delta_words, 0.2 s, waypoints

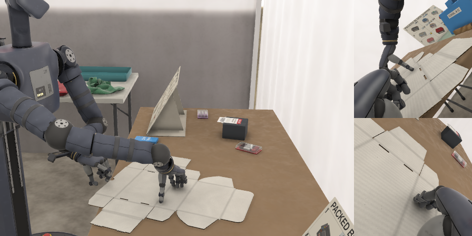R -23 720 1272, 2 100 2, 37 -3 93, 96, tips 19 -11 123, 21 106 124, 4 103 125, -13 107 122, -28 104 102. L -265 718 1316, 43 87 -25, -75 50 43, 29, tips 16 -17 107, 16 -78 107, 6 -44 74, -10 -40 66, -21 -39 60. Base. Camera 1516, 0 33 94, 100 -1 0

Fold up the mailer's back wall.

R left 1 down 3 tipaway 0t501501500i500500500m500500501r500500500l500500500 L down 15 near 13 cw 2t500500500i500500500m500500501r500500501l500499500 B500500500
